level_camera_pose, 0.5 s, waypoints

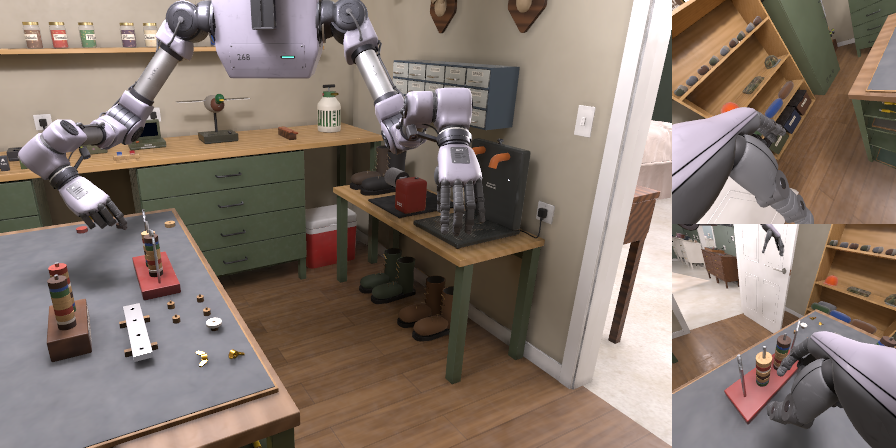R -542 432 1124, 24 91 34, 76 4 -65, 22, tips 15 21 125, 23 72 126, 5 43 74, -11 40 66, -27 38 59. L 212 330 895, 0 100 0, 5 0 100, 96, tips 15 12 123, 26 -105 124, 5 -106 125, -16 -106 122, -40 -102 103. Base. Camera 584, 0 36 93, 100 0 0
R364608531524591534576504435022t500500500i500500500m500500500r500500500l500500500 L553583474500600500505500600096t500500500i500500500m500500500r500500500l500500500 B500500500

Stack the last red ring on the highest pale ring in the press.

R333620567504590542598505480022t500499500
